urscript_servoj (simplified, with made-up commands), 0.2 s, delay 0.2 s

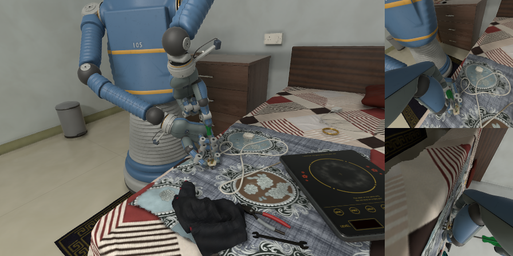R joints 52 -10 79 56 -69 -1 -133, 587 444 24, 73 56 -40, -64 76 -11, 20, tips 26 42 198, 28 105 200, 11 72 101, -19 69 90. L joints 117 30 26 89 136 68 59, 573 430 196, 12 37 -92, 85 44 29, 5, tips 26 -53 198, 29 -95 200, 11 -72 101, -19 -69 90. Torso joints 150. Camera 1341 551 518, -89 -20 -41, -19 98 -6
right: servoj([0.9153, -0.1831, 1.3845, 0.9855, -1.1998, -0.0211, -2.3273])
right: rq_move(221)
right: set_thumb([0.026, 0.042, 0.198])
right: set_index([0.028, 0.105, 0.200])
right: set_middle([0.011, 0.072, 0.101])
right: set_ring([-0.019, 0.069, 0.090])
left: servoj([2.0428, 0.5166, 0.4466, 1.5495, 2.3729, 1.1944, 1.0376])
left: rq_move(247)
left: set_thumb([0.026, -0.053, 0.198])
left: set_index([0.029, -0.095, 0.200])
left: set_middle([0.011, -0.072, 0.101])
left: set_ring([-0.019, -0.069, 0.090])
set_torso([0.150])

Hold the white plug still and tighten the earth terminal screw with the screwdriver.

right: servoj([0.9164, -0.1826, 1.3828, 0.9869, -1.1994, -0.0201, -2.3268])
right: rq_move(246)
right: set_thumb([0.027, 0.053, 0.196])
right: set_index([0.029, 0.095, 0.198])
left: servoj([2.0524, 0.4429, 0.4302, 1.6256, 2.2396, 1.2011, 0.9416])
left: rq_move(255)
left: set_thumb([0.027, -0.066, 0.195])
left: set_index([0.031, -0.084, 0.197])
